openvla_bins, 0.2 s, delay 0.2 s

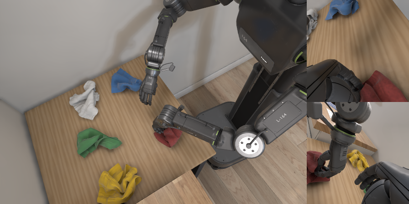R -8 -17 967, 2 62 78, -36 73 -57, 49, tips 12 8 105, 18 70 106, 3 70 105, -11 71 102, -23 73 92. L 59 125 998, 36 62 70, 72 30 -63, 0, tips 13 -40 101, 18 -49 106, 4 -46 104, -10 -42 102, -24 -44 92. Base. Camera 1802, -9 -48 -87

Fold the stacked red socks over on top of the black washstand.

128 128 128 128 128 128 157 128 128 128 128 128 128 128 128 128 128 128 128 128 128 128 128 127 129 128 128 128 42 128 133 129 128 126 128 128 125 128 128 127 128 128 124 128 128 128 128
